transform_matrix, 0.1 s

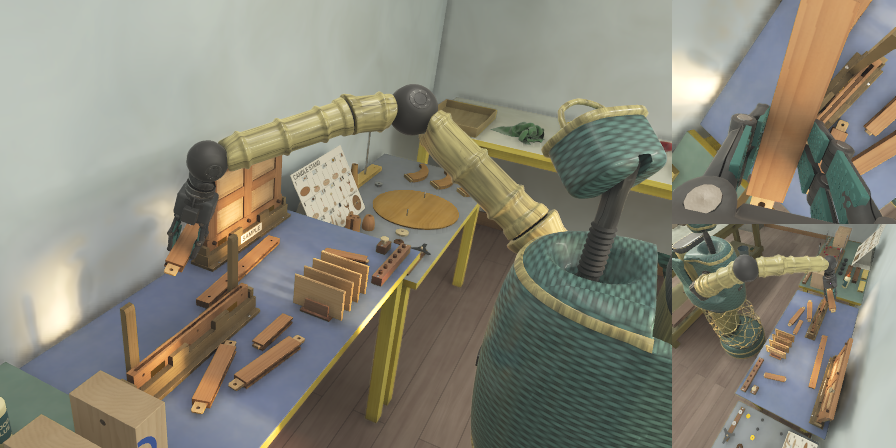R 887 102 288, 29 0 -96, -89 -36 -27, 41. Base. Camera 88 1049 995, 36 -81 -46, -89 -45 8
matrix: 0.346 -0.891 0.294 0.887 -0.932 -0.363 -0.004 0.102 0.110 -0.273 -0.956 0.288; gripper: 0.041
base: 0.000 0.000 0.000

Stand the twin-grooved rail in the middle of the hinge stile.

matrix: 0.423 -0.808 0.410 0.876 -0.885 -0.465 -0.005 0.103 0.194 -0.361 -0.912 0.285; gripper: 0.027
